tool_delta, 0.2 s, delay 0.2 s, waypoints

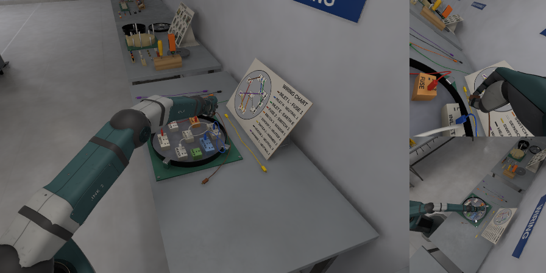R 38 649 930, 21 93 30, 36 -36 86, 0, tips 15 37 124, 16 58 125, 7 44 63. Base. Camera 766, 0 65 76, 100 0 0

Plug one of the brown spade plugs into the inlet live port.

R525510495497455430501t503526489i505476489m500500500 B500500500
